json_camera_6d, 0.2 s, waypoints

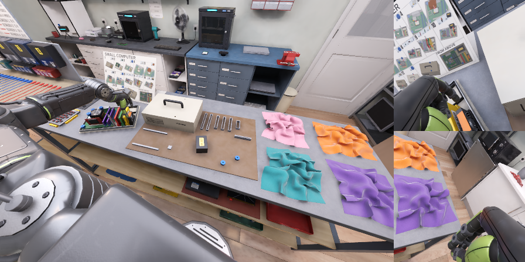R 568 244 254, 0 67 74, 89 -34 31, 0, tips 14 43 123, 24 50 125, 6 51 126, -10 41 60, -21 40 55. L -380 -116 740, 2 67 74, 2 74 -67, 45, tips 15 -5 124, 15 -88 125, 6 -43 74, -10 -40 66, -22 -38 59. Base. Head 28 48. Camera 572, 0 -67 -74
{"right": {"position": [0.568, 0.244, 0.254], "rotation": [-0.459, -0.660, 0.594, 0.888, -0.341, 0.307], "gripper": 0.000, "thumb": [0.014, 0.043, 0.123], "index": [0.024, 0.050, 0.125], "middle": [0.006, 0.051, 0.126], "ring": [-0.010, 0.041, 0.060], "little": [-0.021, 0.040, 0.055]}, "left": {"position": [-0.380, -0.116, 0.740], "rotation": [1.000, -0.029, -0.005, 0.018, 0.742, -0.670], "gripper": 0.045, "thumb": [0.015, -0.005, 0.124], "index": [0.015, -0.088, 0.125], "middle": [0.006, -0.043, 0.074], "ring": [-0.010, -0.040, 0.066], "little": [-0.022, -0.038, 0.059]}, "base": [0.000, 0.000, 0.000], "head": [0.490, 0.837]}

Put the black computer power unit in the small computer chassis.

{"right": {"position": [0.568, 0.244, 0.255], "rotation": [-0.448, -0.668, 0.595, 0.894, -0.332, 0.300], "gripper": 0.000, "thumb": [0.016, 0.046, 0.123], "index": [0.024, 0.049, 0.125], "middle": [0.005, 0.049, 0.124], "ring": [-0.010, 0.042, 0.060], "little": [-0.021, 0.041, 0.054]}, "left": {"position": [-0.372, -0.117, 0.733], "rotation": [0.999, 0.014, -0.044, -0.040, 0.742, -0.670], "gripper": 0.046, "thumb": [0.015, -0.005, 0.124], "index": [0.015, -0.088, 0.125], "middle": [0.006, -0.044, 0.073], "ring": [-0.010, -0.041, 0.066], "little": [-0.021, -0.039, 0.058]}, "base": [0.000, 0.000, 0.000], "head": [0.489, 0.837]}
